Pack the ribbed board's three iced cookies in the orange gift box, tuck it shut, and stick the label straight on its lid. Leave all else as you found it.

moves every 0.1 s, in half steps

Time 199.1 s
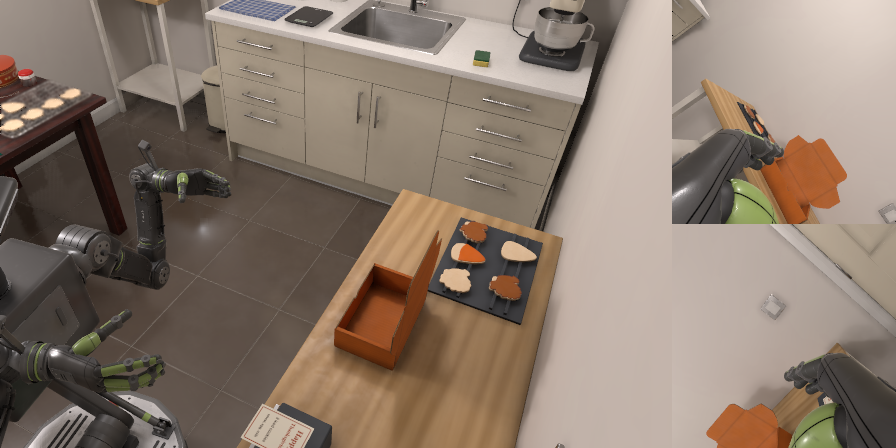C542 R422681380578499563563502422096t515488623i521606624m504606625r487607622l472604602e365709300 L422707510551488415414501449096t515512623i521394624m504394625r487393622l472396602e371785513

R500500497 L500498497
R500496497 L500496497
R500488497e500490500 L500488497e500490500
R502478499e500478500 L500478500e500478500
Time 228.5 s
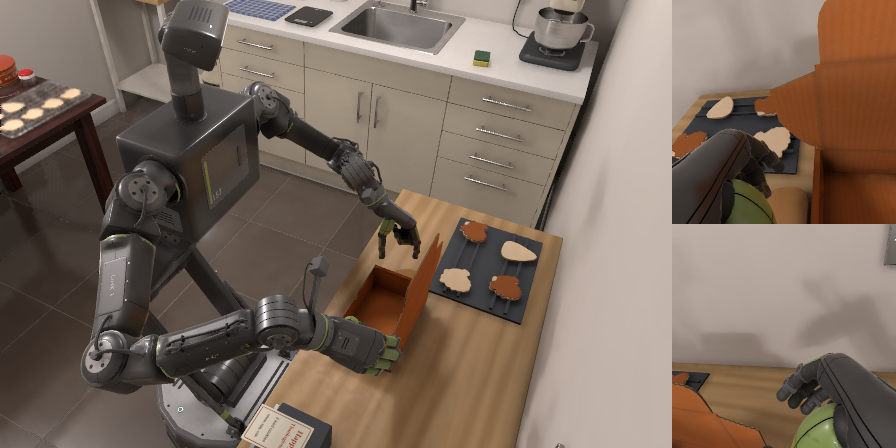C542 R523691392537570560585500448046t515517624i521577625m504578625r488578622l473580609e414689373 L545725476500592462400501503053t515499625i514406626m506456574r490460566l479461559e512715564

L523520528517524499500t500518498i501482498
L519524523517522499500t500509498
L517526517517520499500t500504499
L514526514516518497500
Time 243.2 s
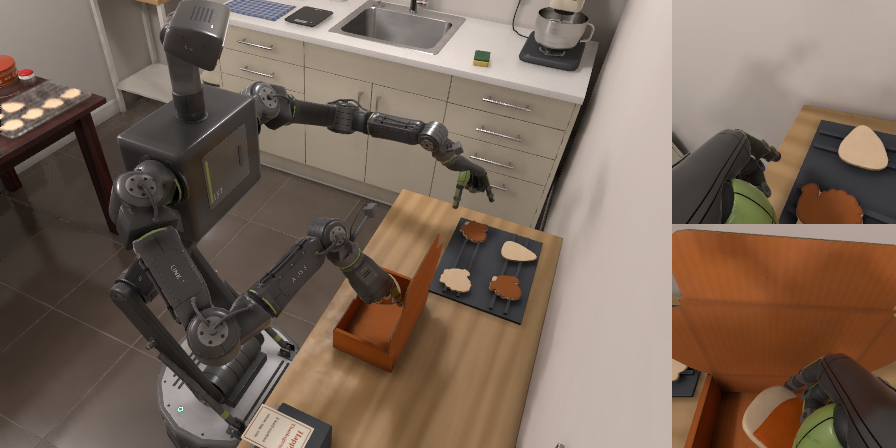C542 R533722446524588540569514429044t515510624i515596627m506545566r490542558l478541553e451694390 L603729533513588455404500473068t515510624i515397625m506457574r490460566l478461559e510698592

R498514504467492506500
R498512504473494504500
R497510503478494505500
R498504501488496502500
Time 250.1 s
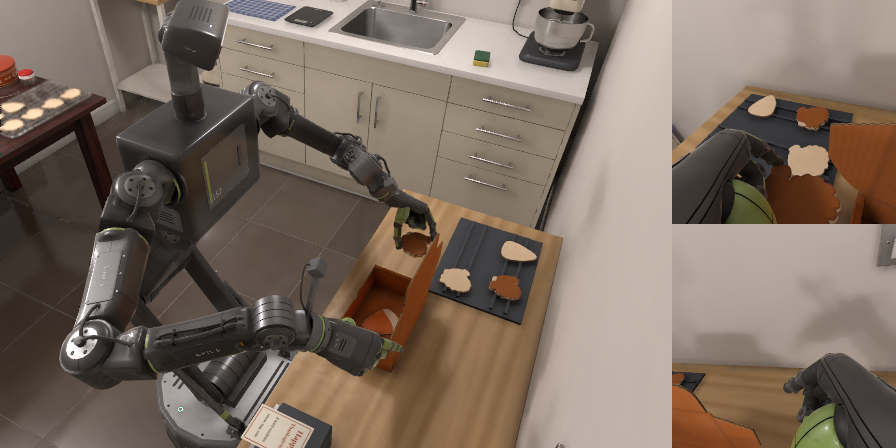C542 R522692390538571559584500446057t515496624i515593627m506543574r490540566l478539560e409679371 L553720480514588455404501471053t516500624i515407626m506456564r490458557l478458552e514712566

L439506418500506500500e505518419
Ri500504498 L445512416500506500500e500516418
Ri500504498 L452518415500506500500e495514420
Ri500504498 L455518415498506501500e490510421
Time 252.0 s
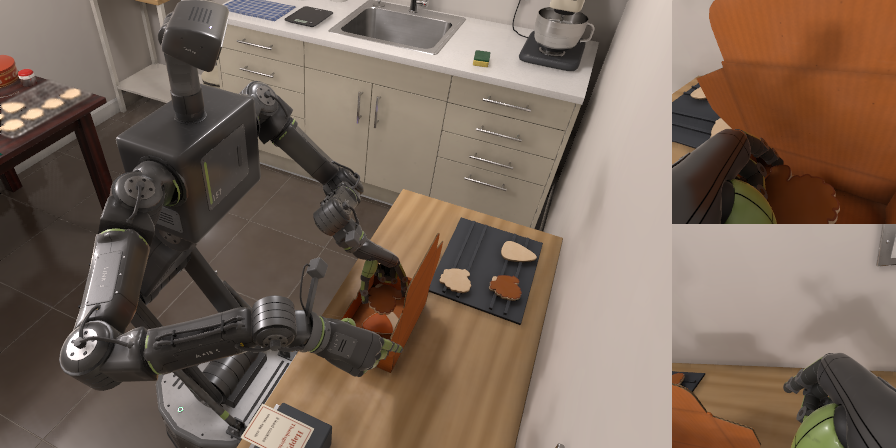C542 R522692390538571559584500446057t515496624i515593627m506543574r490540566l478539560e409680371 L533727444510588454402500478053t515499625i515407625m506456564r490458557l478458552e511717531

L506530501
L509546498
L510552497
L509552498
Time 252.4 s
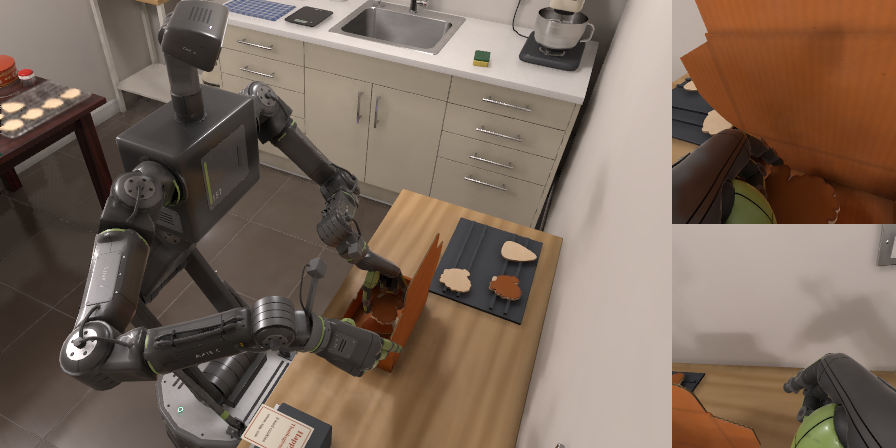C542 R522692390538571559584500446057t515496624i515593627m506543574r490540566l478539560e409680371 L535735444510588454402500478053t515499625i515407625m506456564r490458557l478458552e508720533

L503544500e492508509
L500536503
L500526503t501495501i500504501
L500514503t500498500i500501500
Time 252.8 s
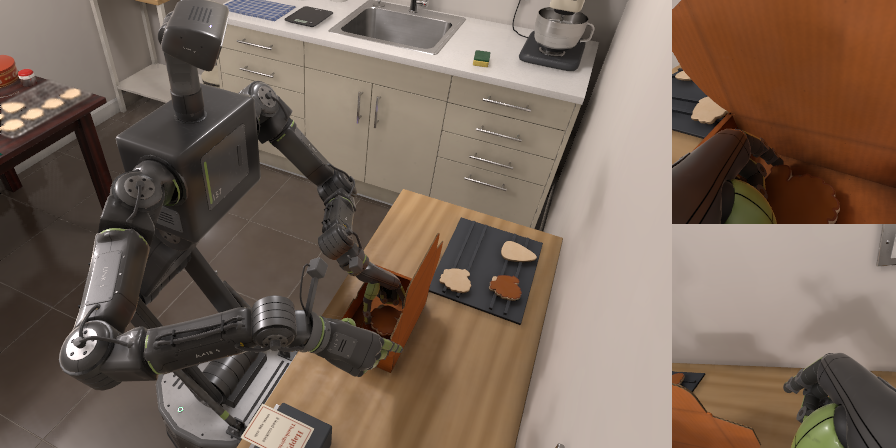C542 R522692390538571559584500446057t515496624i515593627m506543574r490540566l478539560e409679371 L536745443510588454402500478053t515499625i515407625m506456564r490458557l478458552e507722535

Lt500501500i500499500
Lt499503500i500497500
Lt499505500i500496500
hold
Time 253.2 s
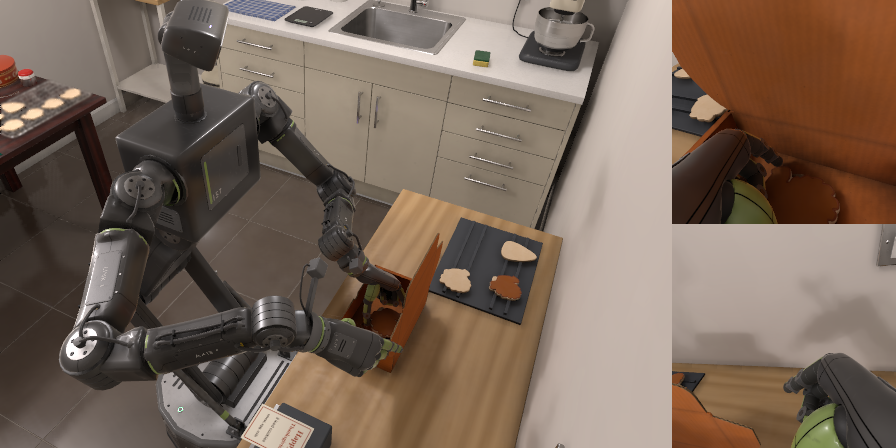C542 R522692390538571559584500446057t515496624i515593627m506543574r490540566l478539560e409679371 L536746443510588454402500478058t515503625i515403625m506456564r490458557l478458552e506722535

hold
Li500498500m500500502r500501501l500501501
L500494503t501500500i500499500m500501505r500500502l501502503
L498480504m500501507r500503504l500501502
L497460503m500500506r500501506l500500502
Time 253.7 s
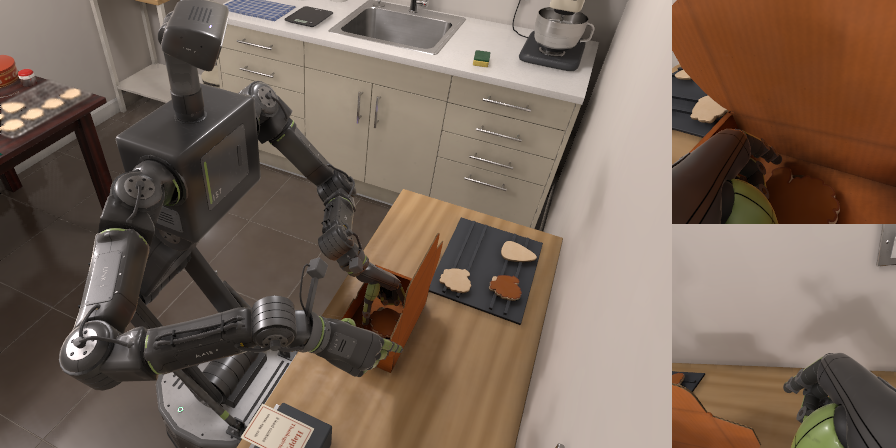C542 R522692390538571559584500446057t515496624i515593627m506543574r490540566l478539560e409679371 L536745443510588454402500478061t515505625i515401625m506457569r490459560l478460555e507722535

L495440504t500501500m500500504l500500502
L495428509m500500503r500499503e521476488
L498426530500502500500r500500502l500500502
L503436554t500501500i500499500
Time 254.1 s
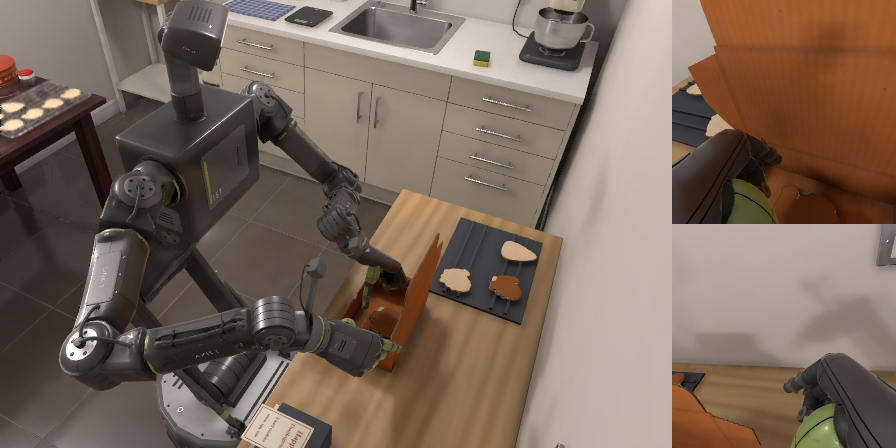C542 R522692390538571559584500446057t515496624i515593627m506543574r490540566l478539560e409679371 L535730446510588454402500479062t515506625i515401625m506457574r490459565l478460557e511718534

L507462582500504500500l500500502
L511484599i500499500r500500501
L520494605500504500500e506494606
L533496599500504500500i500499500l501501501e504484607
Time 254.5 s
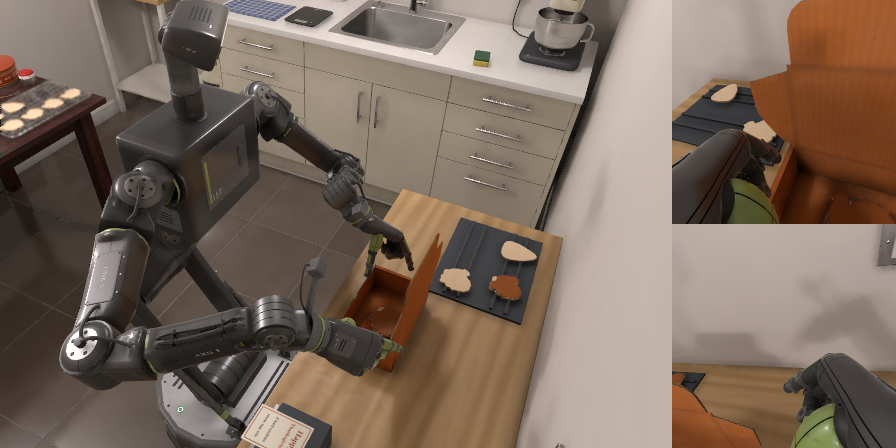C542 R522692390538571559584500446057t515496624i515593627m506543574r490540566l478539560e409679371 L537725463509588454402500481064t515507625i515400625m506457574r490460566l478460559e513717553

L556498583500504500500e502478596
L576500562500506500500t500501500
L591502537500506500500
L602502518500504500500
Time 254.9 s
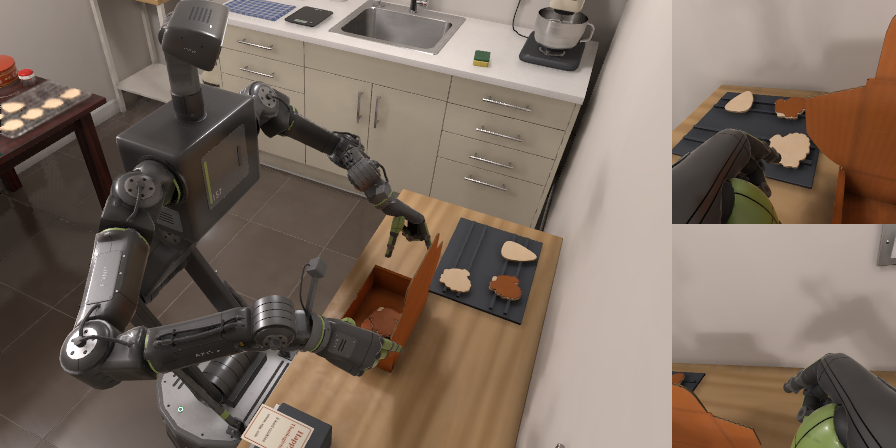C542 R522691390538571559584500446057t515496624i515593627m506543574r490540566l478539560e409680371 L554726479507588454401500486065t515508624i515399625m506457574r490460566l479461559e513712569

L605502506500502500500
L607504502500504500500
L605504500499504498500e522476477
L605502500499502498500e525474470
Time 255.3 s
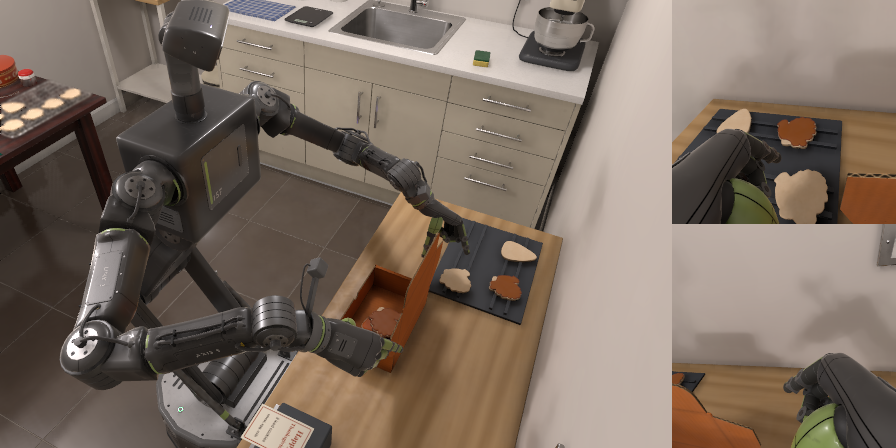C542 R522692390538571559584500446057t515496624i515593627m506543574r490540566l478539560e409679371 L578727480505588453401499489065t515508624i515399625m506457574r490460566l479461559e517707566

L605502500499502498500e526474459
L602504500499504498500
L600504499500504497500
L590504497
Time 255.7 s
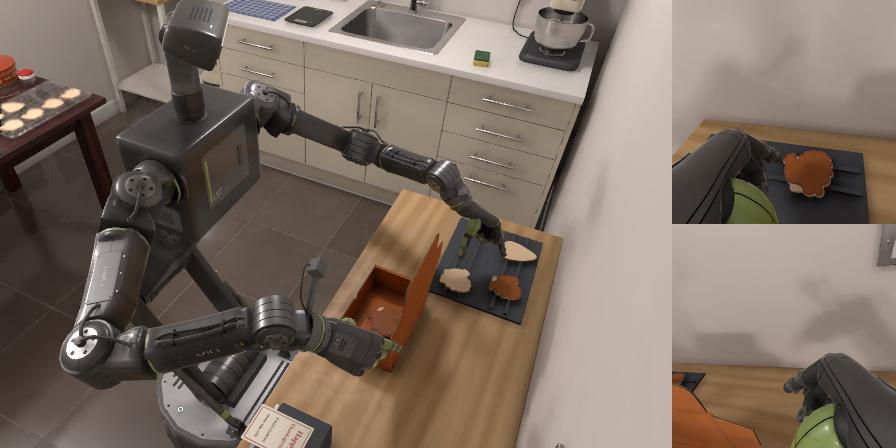C542 R522692390538571559584500446057t515496624i515593627m506543574r490540566l478539560e409679371 L601728480504588453400500492065t515508624i515399625m506457574r490460566l479461559e523701557

L567502497500502500500
L543500499
L520498499
hold
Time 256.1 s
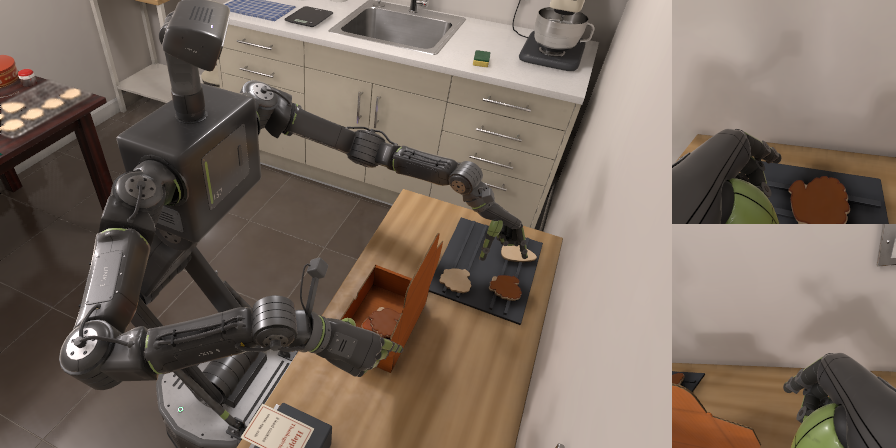C542 R522692390538571559584500446057t515496624i515593627m506543574r490540566l478539560e409679371 L612729479503588453400499493065t515508624i515399625m506457574r490460566l479461559e526696549

L497498500500500497500
hold
L498500501
L501510494
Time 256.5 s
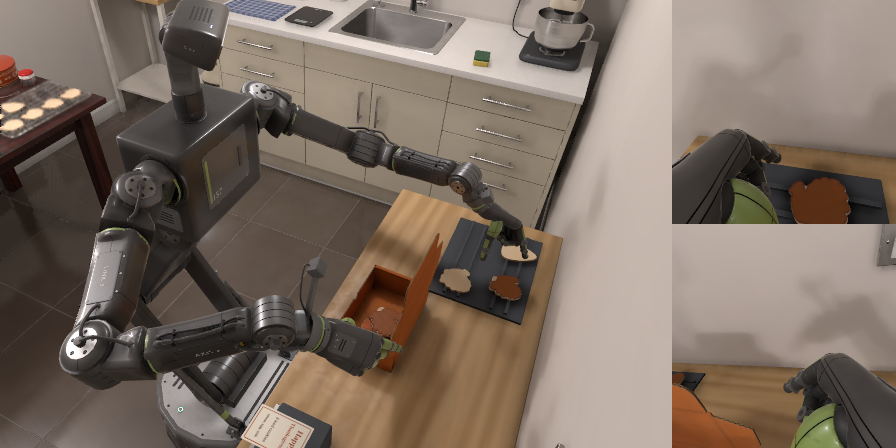C542 R522692390538571559584500446057t515496624i515593627m506543574r490540566l478539560e409679371 L612729479504588453400500493065t515508624i515399625m506457574r490460566l479461559e526697549

L502526486
L504542479
L504550473
L503548475
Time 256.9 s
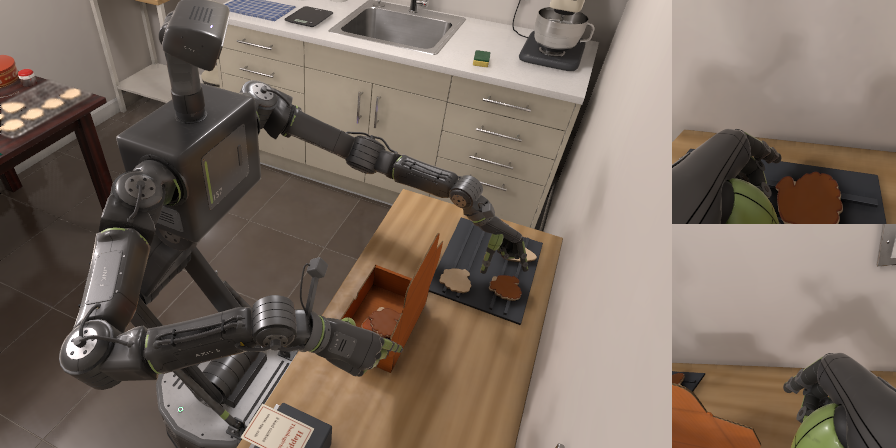C542 R522692390538571559584500446057t515496624i515593627m506543574r490540566l478539560e409679371 L613736475504588453400500493065t515508624i515399625m506457574r490460566l479461559e525698542

L501542479t500496500i500504500
L500534484
L498524488t500496500i500504500
L498512494t500496500i500505500
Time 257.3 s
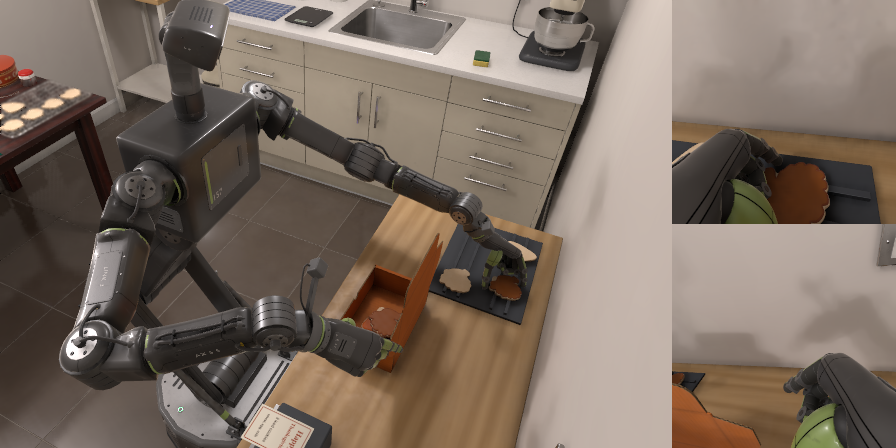C542 R522692390538571559584500446057t515496624i515593627m506543574r490540566l478539560e409679371 L614746470504588453400500493059t515503625i515403625m506457574r490460566l479461559e524698535

Lt500496500i500505500
Lt500496500i500505500
Lt500496500i500505500
Lt500496500i500505500
Lt500499500i500502500
Lt500494501i500506501m500500498r500500498l500500499
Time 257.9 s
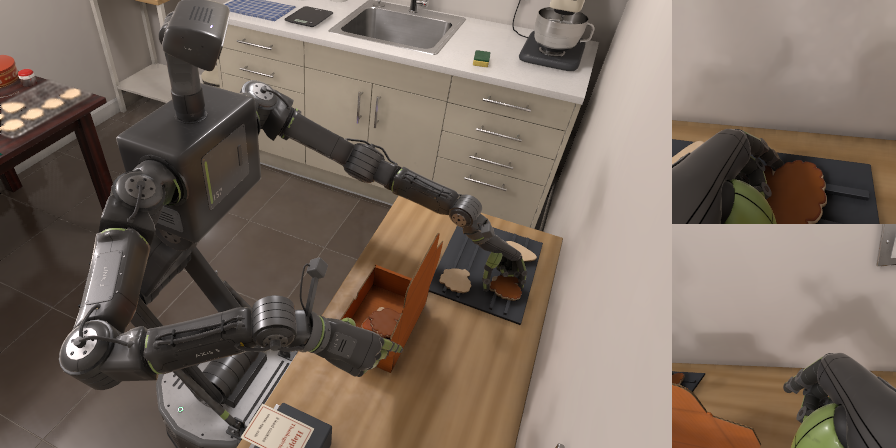C542 R522692390538571559584500446057t515496624i515593627m506543574r490540566l478539560e409679371 L614747470504588453400500493051t515499624i515410625m506457574r490460566l479461559e524698535

Lt501493501m500500497r500500497l500500497
L497496503t501492500i501507500m500500497l501500497
Lt500493500m500500497r500500497
Lm500500497r500500497l501499498
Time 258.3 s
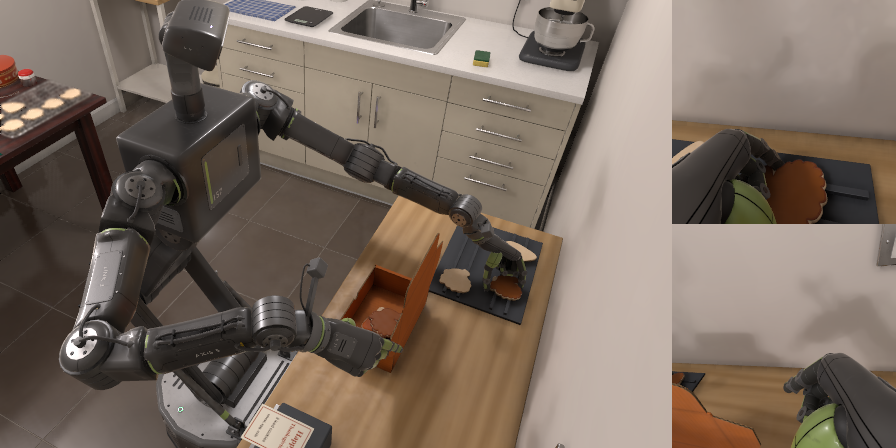C542 R522692390538571559584500446057t515496624i515593627m506543574r490540566l478539560e409679371 L614747470504588453400500493049t515498625i515411625m506457571r490460563l479461557e524698535

Lm500500497l500500498
Lm500500497r500500497l500500498
hold
L495488504m500500497r500499498l500499498
L495472504
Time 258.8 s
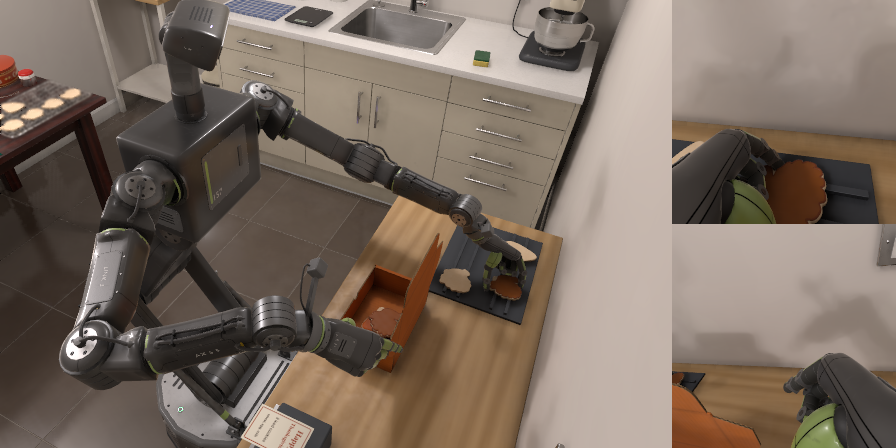C542 R522692390538571559584500446057t515496624i515593627m506543574r490540566l478539560e409679371 L613746470504588453400500493049t515498624i515411625m506456566r491460559l479460554e524699535

L483456508
L465444518t501493501m500499499r499499499l500499499e502508557
L440448528e499516578
L421460535498502501500
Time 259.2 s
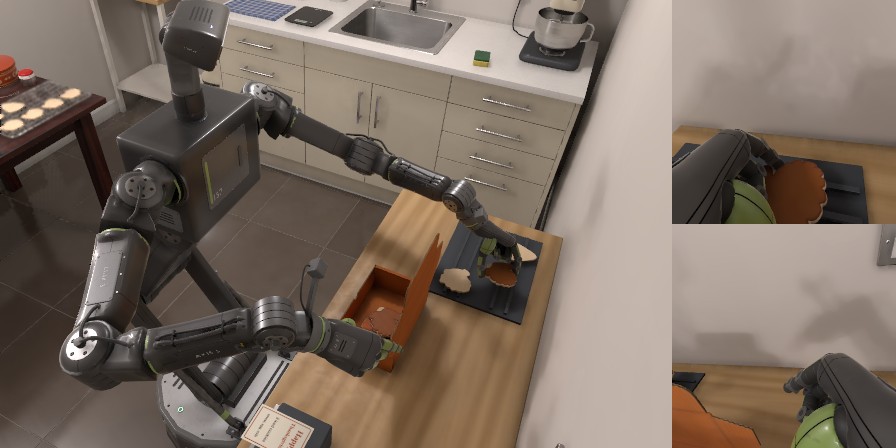C542 R522692390538571559584500446057t515496624i515593627m506543574r490540566l478539560e409679371 L606736473504588453400501492049t515498625i515411625m506456564r490458558l479459552e524701548

L412468540
L409470540501504502500
L409470537
L408470538
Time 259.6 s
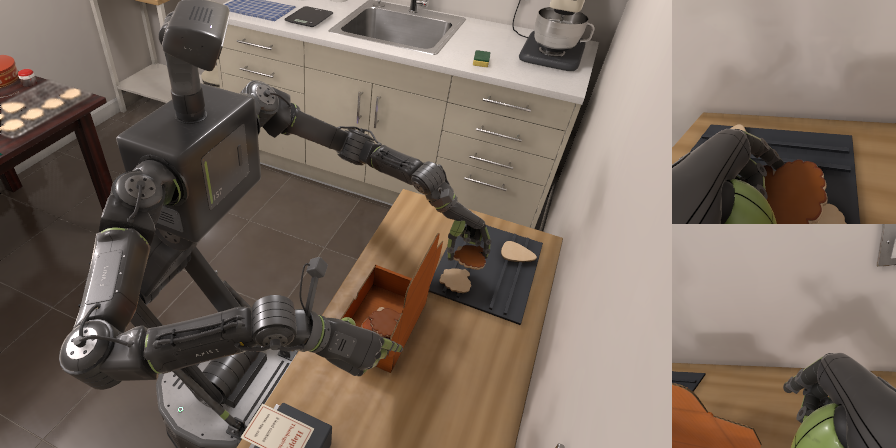C542 R522691390538571559584500446057t515496624i515593627m506543574r490540566l478539560e409679371 L587729481504588454400501494050t515498625i515411625m506456564r490458558l478459552e519705566

L409470540498502501500
L407472541e477494567
L408472535501504502500
L404472528501504502500
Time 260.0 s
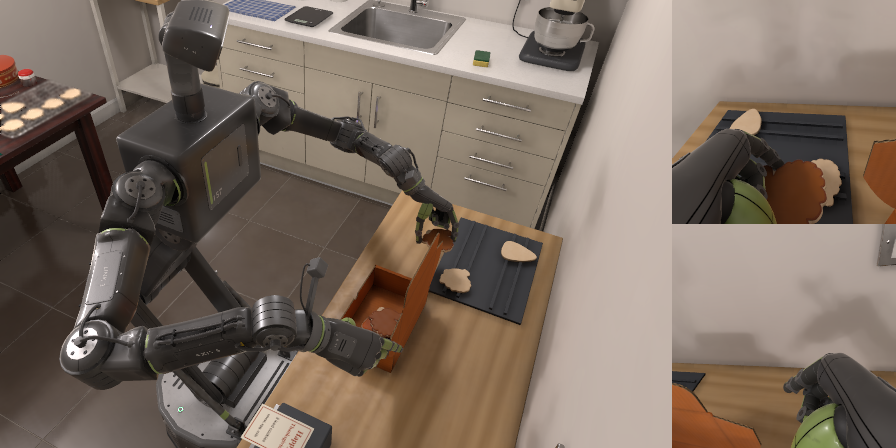C542 R522692390538571559584500446057t515496624i515593627m506543574r490540566l478539560e409680371 L567723489503588453400501495050t515498625i515411625m506456564r490458558l478459552e513705580

L404478508
L407486483500502503500
L417494454500504503500
L436504430
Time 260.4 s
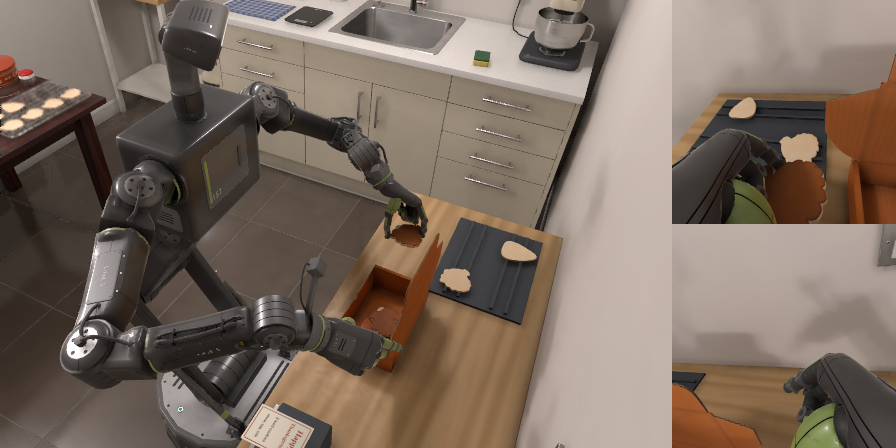C542 R522691390538571559584500446057t515496624i515593627m506543574r490540566l478539560e409680371 L547720487502588453400500497050t515498625i515411625m506455564r490458558l478459552e512707579

L448510413500502500500e515530411
L460514409500502500500e513524405
L466514407e509522403
L467516408500502500500e503520405
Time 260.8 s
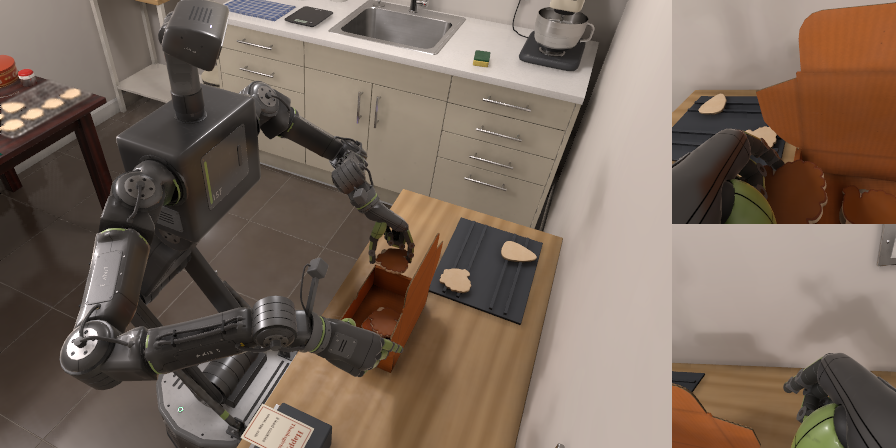C542 R522692390538571559584500446057t515496624i515593627m506543574r490540566l478539560e409679371 L538723466501588453400500498050t515498625i515411625m506456564r490458558l478459552e515713559

L467514411e497514410
L469514417500502500500e493510418
L475512430e492506432
L484508454
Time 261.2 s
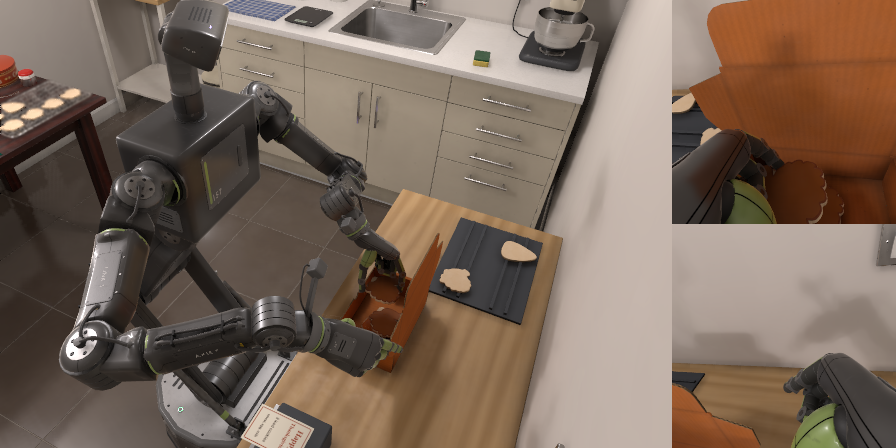C542 R522692390538571559584500446057t515496624i515593627m506543574r490540566l478539560e409679371 L531727448501589454400500499050t515498625i515411625m506455564r490458558l478459552e513716541

L491502476
L497500493
L498498501
hold
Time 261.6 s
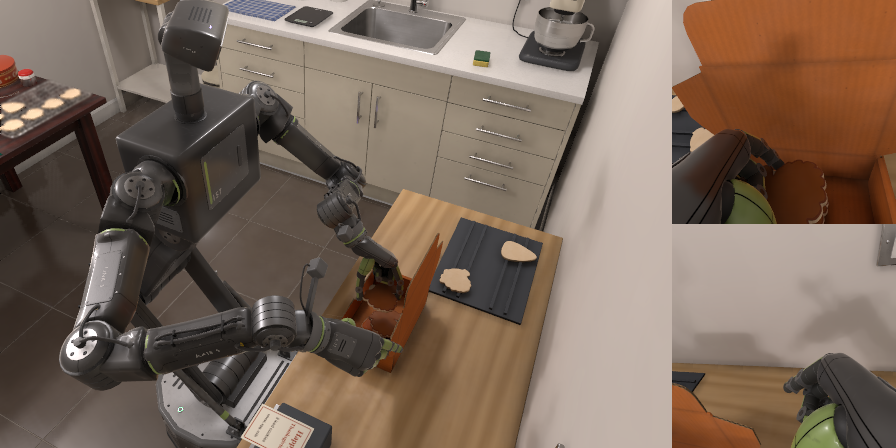C542 R522692390538571559584500446057t515496624i515593627m506543574r490540566l478539560e409679371 L530727444501589454400500499050t515498625i515411625m506455564r490458558l478459552e513716537

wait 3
L500498503
hold
hold
L507510499500498500500
L513526497500496500500
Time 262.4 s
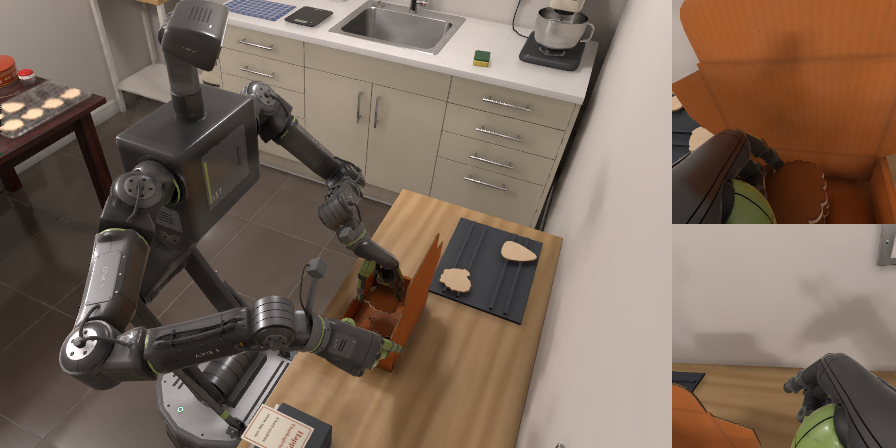C542 R522692390538571559584500446057t515496624i515593627m506543574r490540566l478539560e409679371 L531729444501589454400500498050t515498625i515411625m506455564r490458558l478459552e512716537

L515538493497494500500
L517544492499492498500
L512546496500494500500
L504540499500496500500e493508503
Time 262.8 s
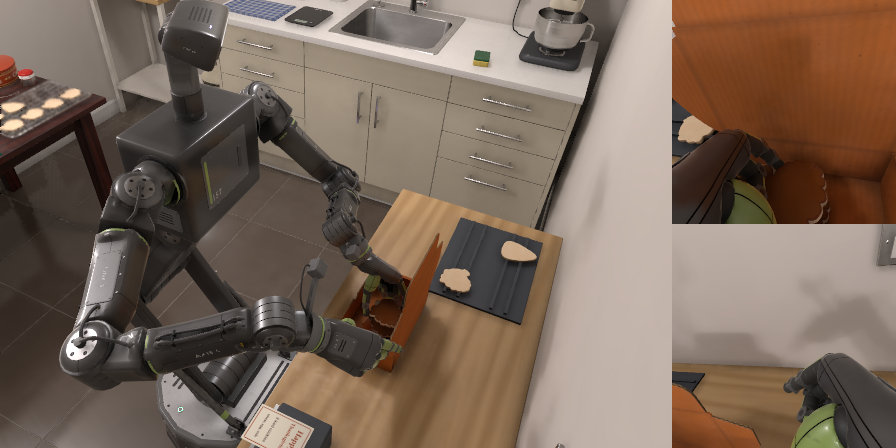C542 R522692390538571559584500446057t515496624i515593627m506543574r490540566l478539560e409679371 L535738442503588453400500494050t515498625i515411625m506455564r490458558l478459552e510719537

L501532502
L500526503t501495500i500505500
L500514503t500498500i500502500
L500502503t500501500i500499500
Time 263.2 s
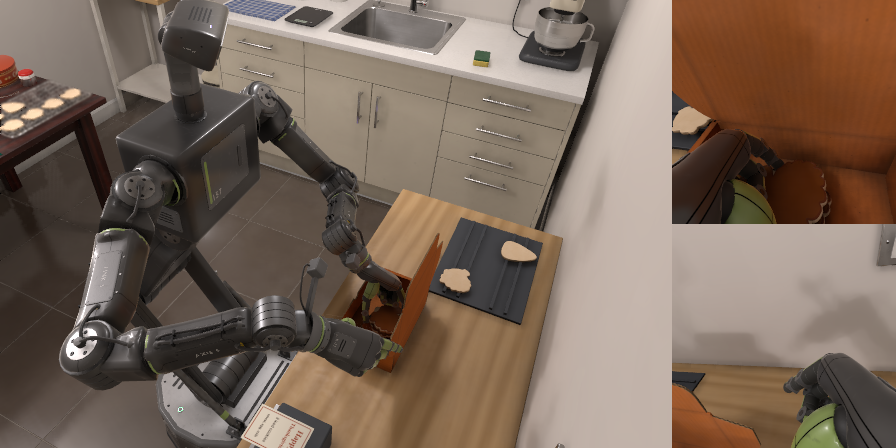C542 R522692390538571559584500446057t515496624i515593627m506543574r490540566l478539560e409679371 L535744442503588453400500493050t515498625i515411625m506455564r490458558l478459552e508721538

Lt500503500i500497500
Lt500505500i500495500
hold
Lt500501500i500495500m500501504r500500502l500501503
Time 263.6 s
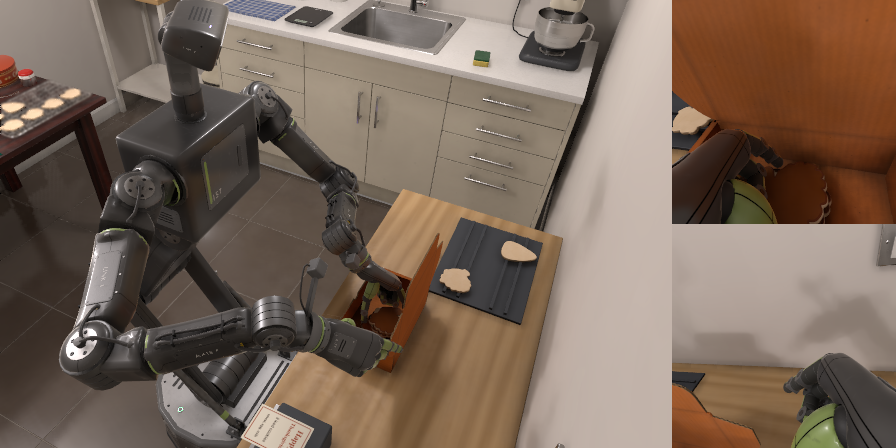C542 R522692390538571559584500446057t515496624i515593627m506543574r490540566l478539560e409679371 L535744442504588453400500493058t515503625i515405625m506456564r490458558l478459552e508721538

Li500497500m500500506
L500496503i500499500m500500506r500501506
L500484503m500500506l500500502
L497466503t500501499r500501505
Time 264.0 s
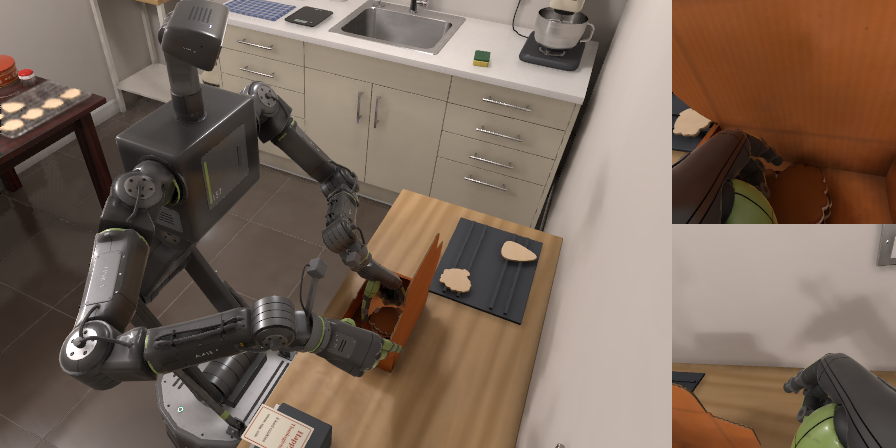C542 R522692390538571559584500446057t515496624i515593627m506543574r490540566l478539560e409679371 L535742442504588453400500493058t515502625i515403625m506456572r490459564l478460556e509720538

L495450504r500500502l500500502
L495438504t500501500m500500501r500500502
L495434504l500500502e520476484
L495434504e522474482
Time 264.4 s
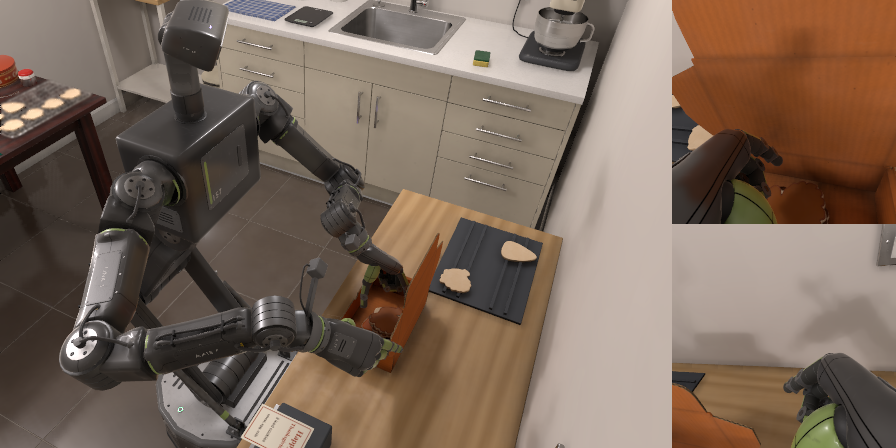C542 R522692390538571559584500446057t515496624i515593627m506543574r490540566l478539560e409679371 L534729442504588453400500493059t515503624i515403625m506456574r490460566l478460558e512717535

L498448504l501500501e514480486
L498464504
L497480503
Ll500501501
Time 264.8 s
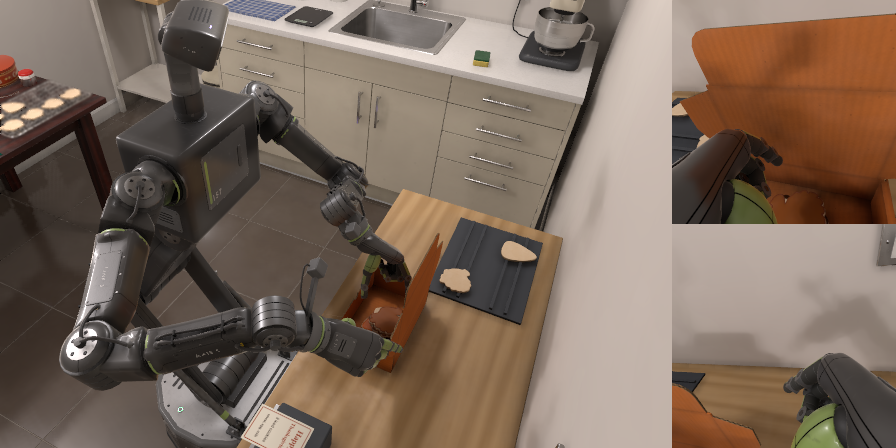C542 R522692390538571559584500446057t515496624i515593627m506543574r490540566l478539560e409679371 L534723442504588454400500493059t515503625i515403625m506456574r490459566l479460558e514714533

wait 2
Rm500500501
Rt500498500i501507498m499501511r500500503l501500501
Rt500495500i503510498m498512532r500501525l502497513 L500498503
Rt500493499i505511497m498539546r497526550l499509537
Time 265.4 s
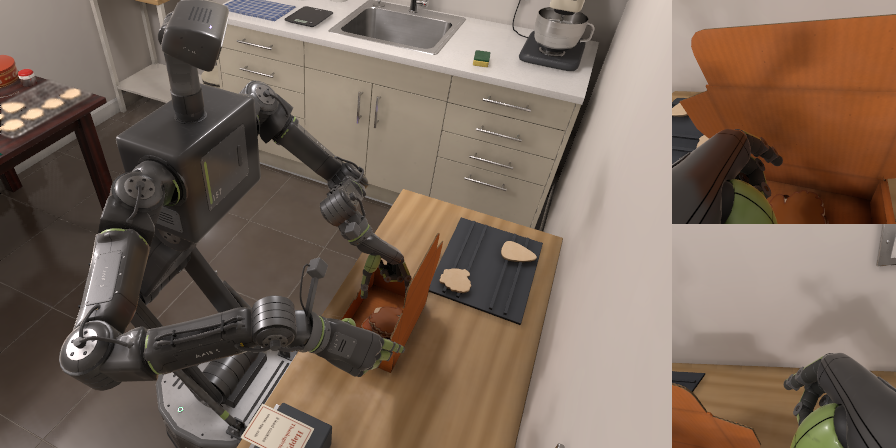C542 R522692390538571559584500446062t515494624i517596627m505545589r490539574l479537564e409679371 L534723442504588454400500493059t515503625i515403625m506456574r490460566l478461559e514714533

Rt500494499i504509498m499559537r496559549l493541546
Rm500542517r497558528l491562528
Rm500523501r501534507l495553504
Rm500510499r501514498l499526494
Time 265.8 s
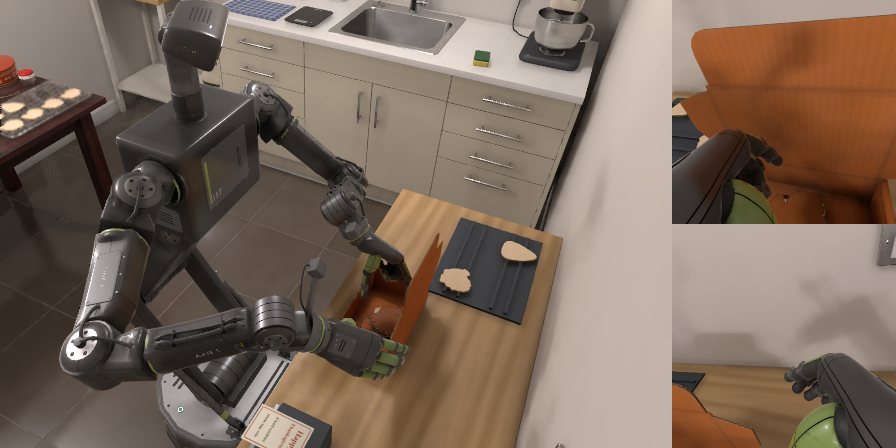C542 R522692390538571559584500446096t515488623i521605624m504600625r487599623l472598605e409679371 L534723442504588454400500493059t515503625i515403625m506456574r490460566l478461559e514714533

Rr501509498l500510495
Rm500504500 Lm500500501
Lt500502500i501497500m499499512r500501505l501500501
Lt500505500i504494500m498489533r500501523l502503513
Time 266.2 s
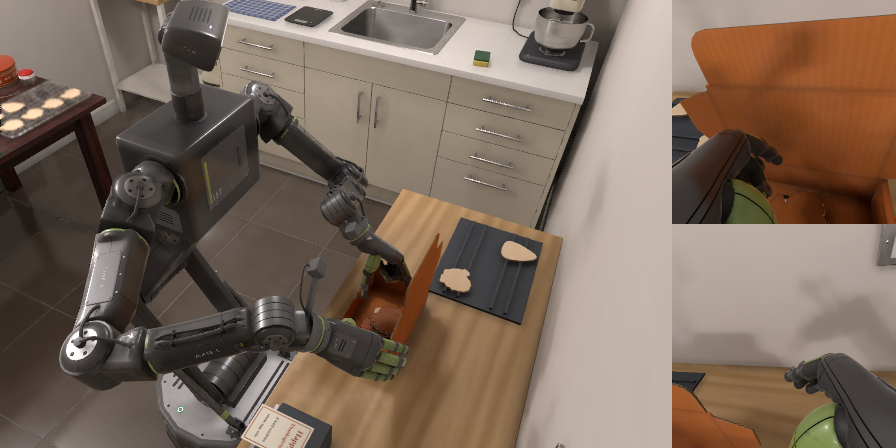C542 R522692390538571559584500446096t515488623i521605624m504606625r488607621l471604602e409679371 L534723442504588454400500493061t515505625i516401625m506457582r490461570l479461560e514714533

Lt500507499i505494500m498461546r498477548l499491538
Lt500506499i504495499m499441536r497444548l493459546
Lt500504499m500450516r498443529l492435527
Lm500477501r500462506l493449505
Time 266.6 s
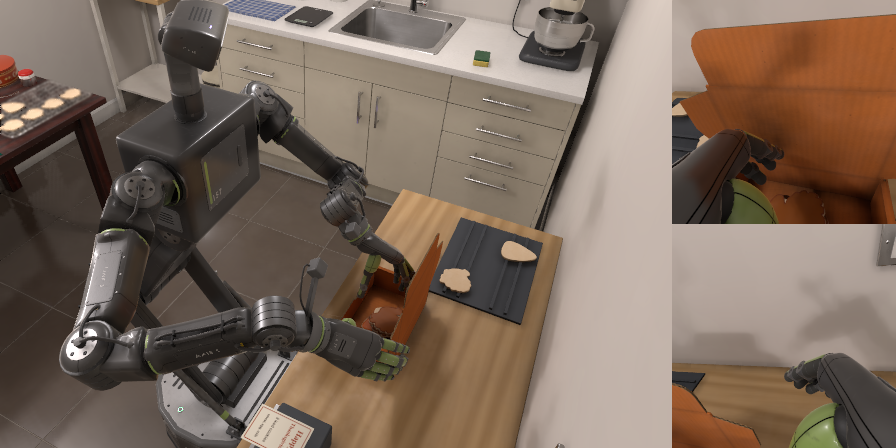C542 R522692390538571559584500446096t515488623i521605624m504606625r488607621l471604602e409679371 L534723442504588453400500493096t515512623i520397625m504398626r487407624l472411609e514714533

Lm500492499r500484498l500478495
Lr500489498l501491495
R505500506t500504501i500493501m500495500r500495500l501497502 L503496510498502501500t500498501i501499500m500499501r500495499l500495497
R517504515 L512490521496504501500m500501500
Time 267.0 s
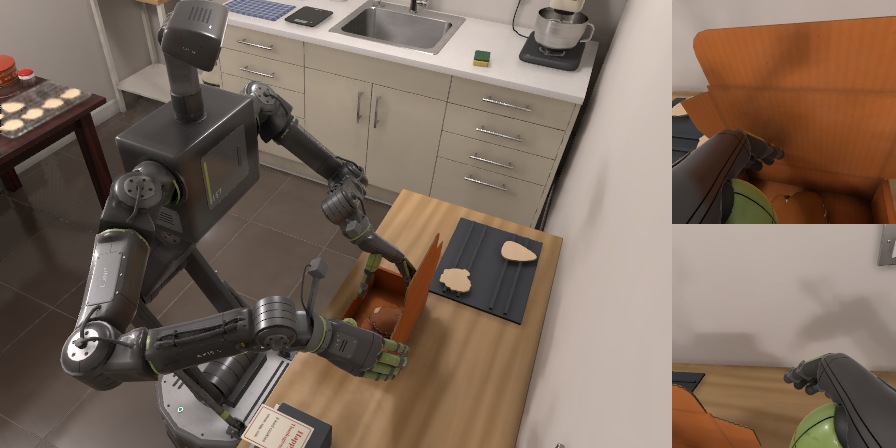C542 R523692390538571559584500446096t515490624i521601625m504603625r488604622l472603603e410680371 L534722443503588453400500494096t515511623i521397625m504395626r487395621l473400604e514714534

R531508526t500515501i500486500m500488500r500488500l501492504 L524482540494506499500t500496501i500503500m500505500r500505500l499501500
R543514535t500514500i500488500m500488500r500488500l500493504 L538476560493510501500t500495501
R545516533t500511500i500489500m500488500r500488500l500493503 L548470572491514502500t500493501i500505500m500505500r500505500l500503502e516486587
R534510526500502500500t500511500i500488500m500488500r500488500l500492503e533504506 L550466578491516502500i500505500m500505500r500505500e514478597
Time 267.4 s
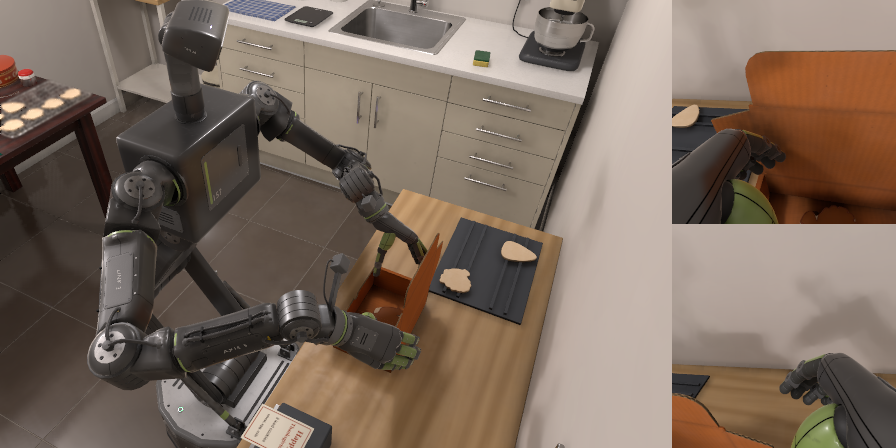C542 R531695396538571559584500446069t515505624i521587625m504591625r488591622l472594607e418682372 L542718454499586449400499501090t515506625i521401625m504400625r487400621l473404606e517712548

R518506516t500512500i500490500m500488500r500488500l500488502 L551464580488516502500t500494500i500505500m500501500r500506500
R505500506t500505500i500495500m500494500r500495500l500490500 L548464579488516502500t500496500m500501500r500506500l500502501
Rt500503500i501498500m500495500r500495500 L551464580490518500500i500504500m500505500r500505500
Rt500499500m499500500 L553464575488518502500t500490500i500510500m500512500r500506500l500509502
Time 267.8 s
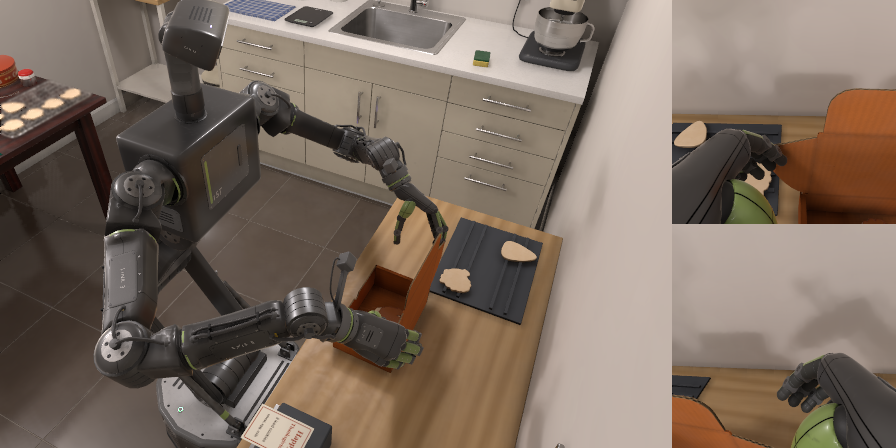C542 R534696398538571559584500446051t515513625i521578625m504580625r488581622l473580609e421682373 L553710471491581443401499514080t515500625i521407625m504403625r488407621l472406607e517707569

Rt500504500i500497500m500499500 L559462560487518503500t500490500i500512500m500512500r500513500l500511502
Rt500503500i500499500m500498500 L568456537484522503500t500491500i500511500m500512500r500512500l500507501
Rt500503500i500498500 L567456503484524503500t500491500i500505500m500510500r500505500l500505500
Rt499500500i500501500m500499500 L554464465487522503500t500498500i500504500m500505500r500504500l500504500
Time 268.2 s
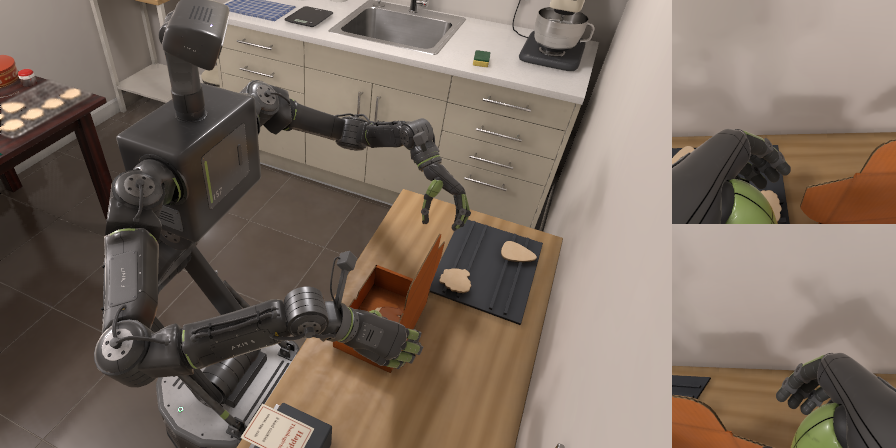C542 R534696398538571559584500446045t515516625i521576625m504578625r488578622l473580609e421682373 L569700477477573436405499532052t515487625i521420625m504420625r488419621l473418609e518701575

L537474447490516500500t500498500m500503500
L518484455494510499500t500498500
L507492474i500501500l500501500
L501496492t500493499i500504500m500503500
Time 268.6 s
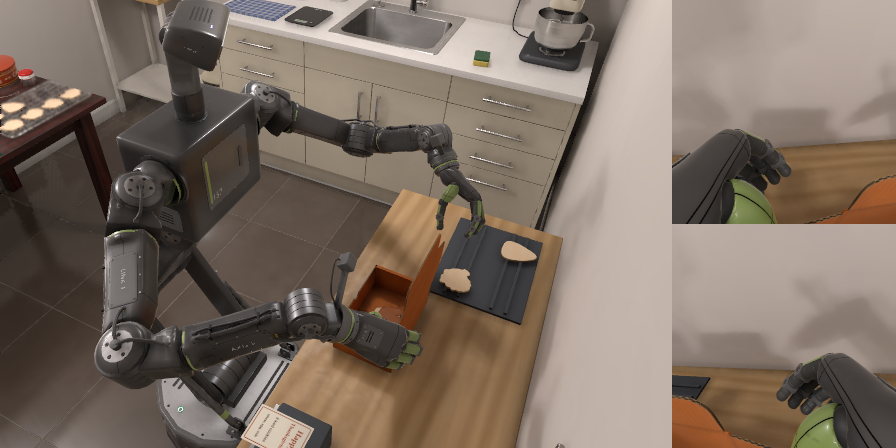C542 R534696398538571559584500446046t515516625i521577625m504578625r488578622l473580609e421682373 L573698469472571435408500539048t515485625i521422625m504422625r488422621l472420609e522700565

L498496501499500498500t500498500i500502500m500501500
Li500499500
Lt500502500i500498500m500499500
R501502507t501503500i500499500m500499500r500497500l500498500 L493504498t500499500i500501500m500502500r500502500l500502500
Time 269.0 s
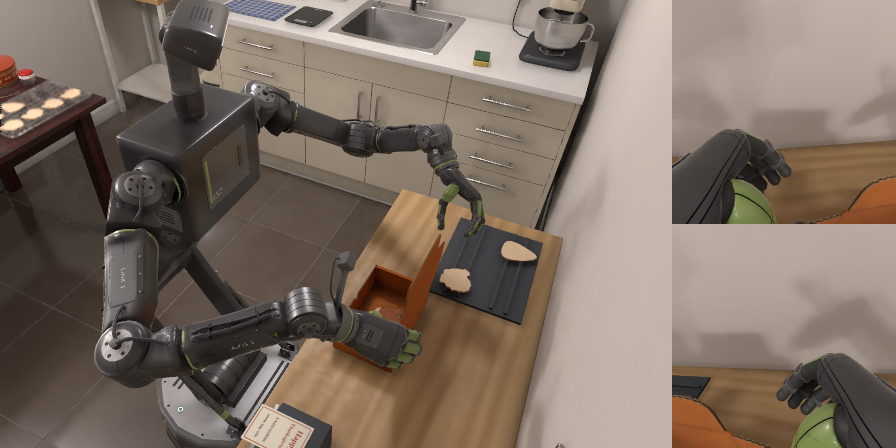C542 R534696398538571559584500446046t515516625i521577625m504578625r488578622l473580609e421682373 L573697469473571435408500539045t515483625i521423625m504423625r488422621l472420609e522700565

R503510516t501509499i500496500m500498500 L487512490m500502500
R504518525t500505500i500495500m500495500r500495500l500495500 L481518482t500497500m500501500r500505500l500504500
R507520531t500504500i500497500m500498500r500497500 L479520481t500491499i500504500m500502500
R507520531t500502500i500496500m500496500r500496500l500495500 L477522480t500495500i500505500m500505500r500505500l500505500
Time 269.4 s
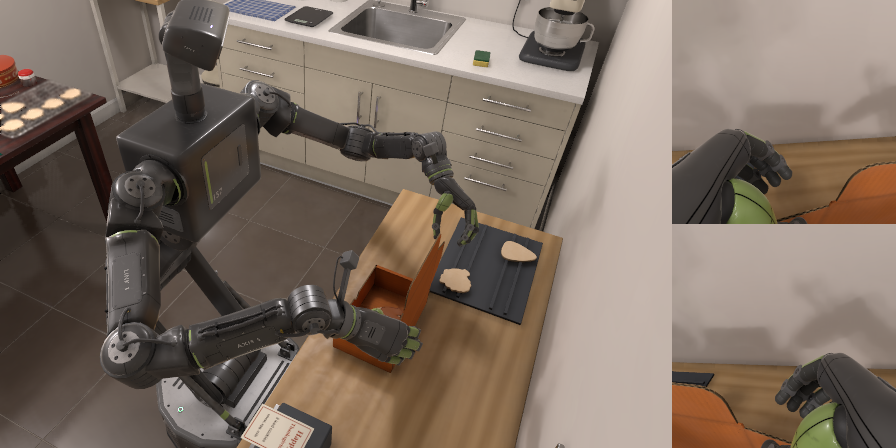C542 R536700403538571559584500446036t515522624i521573625m504574625r488573622l473575609e422684374 L569702465473571435408501539036t515477624i521427625m504426625r488427621l472424609e521702564

R507520531t500503500i500498500m500499500r500497500 L477522480t499500500i500502500m500502500
R507520531t500508498i500495499m500497499r500495500l500495500 L478524479t500497499i500503499m500502499r500505500l500505500
R507520531t500503500i500496500m500495500 L478522479t500497500i500504500m500505500r500503500
R505518529500502500500t500502500i500496500r500495500l500495500 L479520481t500496500i500504500m500505500r500505500l500505500
